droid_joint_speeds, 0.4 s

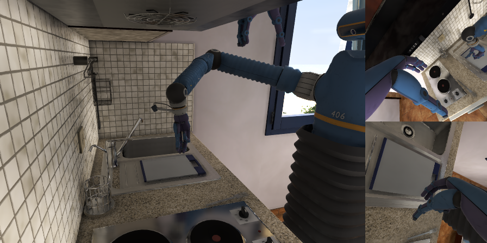R joints 111 41 -119 99 -68 79 -11, 717 -181 1033, 15 54 -83, -48 -69 -54, 49, tips 14 9 144, 24 74 142, 7 74 142, -9 31 70. L joints 127 37 -82 115 93 -97 78, 533 60 1449, 0 0 -100, -100 0 0, 116, tips 15 27 139, 23 -111 142, 6 -111 142, -10 -112 137. Torso joints 432. Camera 948 653 1402, -27 -92 -28, -96 28 1

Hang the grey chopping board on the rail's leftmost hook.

[0.13, -0.20, -0.24, 0.32, -0.47, 0.33, -0.11, 0.58, 0.000, 0.000, 0.000, 0.000, 0.000, 0.000, 0.000, 0.000, 0.000, 0.000, 0.000, 0.000, 0.00, 0.00, 0.00, 0.00, 0.00, 0.00, 0.00, 0.00, 0.000, 0.000, 0.000, 0.000, 0.000, 0.000, 0.000, 0.000, 0.000, 0.000, 0.000, 0.000, 0.000]
